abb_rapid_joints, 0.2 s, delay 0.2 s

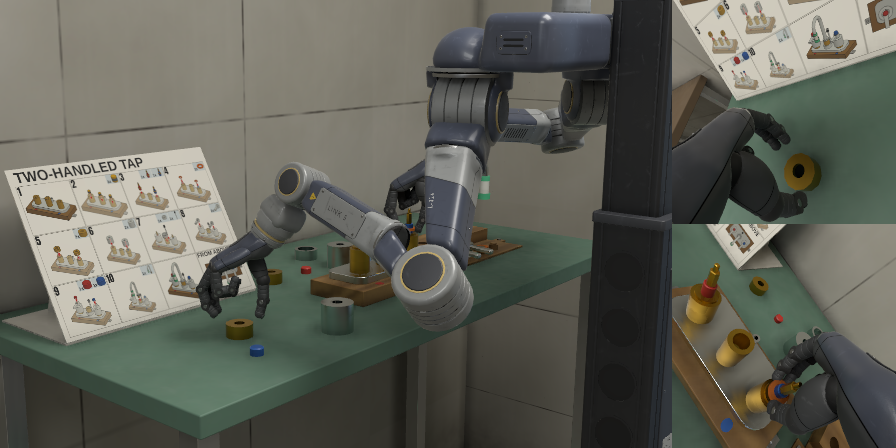R joints 46 72 -96 125 41 -74 56, 400 -73 109, 1 -1 -100, 90 43 0, 20, tips 15 27 124, 24 62 125, 7 64 126, -10 43 56, -22 42 50. L joints 107 43 -95 118 23 -77 37, 389 401 46, 0 0 -100, -86 -51 0, 59, tips 15 -10 124, 24 -83 125, 7 -84 125, -10 -40 66, -21 -39 59. Torso joints 573. Base. Camera -678 1372 487, 65 -74 -20, -75 -66 0
T_ROB_R: MoveAbsJ [46.3,71.6,-96.3,125.3,40.6,-74.3,55.9], vmax, fine, tool0;
T_ROB_R: g_MoveTo 20.5;
T_ROB_R: Set_thumb [14.9,27.5,124.4];
T_ROB_R: Set_index [24.1,62.1,125.2];
T_ROB_R: Set_middle [6.7,63.7,125.5];
T_ROB_R: Set_ring [-10.4,42.9,55.8];
T_ROB_R: Set_little [-21.7,41.6,50.5];
T_ROB_L: MoveAbsJ [106.6,42.7,-95.3,117.8,22.6,-76.7,36.7], vmax, fine, tool0;
T_ROB_L: g_MoveTo 58.6;
T_ROB_L: Set_thumb [15.1,-10.0,124.1];
T_ROB_L: Set_index [23.7,-83.2,125.1];
T_ROB_L: Set_middle [6.8,-83.8,125.3];
T_ROB_L: Set_ring [-9.7,-40.1,65.7];
T_ROB_L: Set_little [-21.5,-39.4,59.3];
Set_torso [573.0];
Set_base [0.0,0.0,0.0];

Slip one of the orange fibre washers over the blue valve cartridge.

T_ROB_R: MoveAbsJ [46.6,71.1,-97.1,125.1,39.7,-73.8,55.9], vmax, fine, tool0;
T_ROB_R: g_MoveTo 25.2;
T_ROB_R: Set_thumb [14.8,24.3,124.3];
T_ROB_R: Set_index [24.2,65.4,125.1];
T_ROB_R: Set_middle [6.4,66.7,125.6];
T_ROB_R: Set_ring [-10.6,43.2,55.7];
T_ROB_R: Set_little [-21.0,40.8,51.1];
T_ROB_L: g_MoveTo 58.5;
T_ROB_L: Set_thumb [15.2,-10.0,124.2];
T_ROB_L: Set_index [23.7,-83.3,124.9];
T_ROB_L: Set_middle [6.8,-83.9,125.3];
T_ROB_L: Set_ring [-9.7,-40.1,65.6];
T_ROB_L: Set_little [-21.1,-39.1,59.4];
